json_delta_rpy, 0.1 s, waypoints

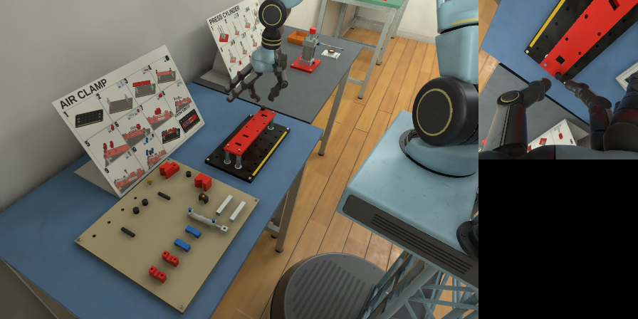R 589 -121 984, 0 0 -100, 67 74 0, 25, tips 0 -26 176, 30 125 157, 0 23 179, -30 124 157. Camera 109 683 1547, 42 -60 -68, -79 -61 5

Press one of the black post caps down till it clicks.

{"arm": {"position": {"x": 0.1, "y": 0.1, "z": -8.8}, "grip": 0.16, "thumb": {"thumb_x": 0.0, "thumb_y": 1.5, "thumb_z": 0.0}, "index": {"index_x": 0.0, "index_y": -0.5, "index_z": 0.2}, "middle": {"middle_x": 0.0, "middle_y": -1.4, "middle_z": 0.0}, "ring": {"ring_x": 0.0, "ring_y": -0.1, "ring_z": 0.1}}}
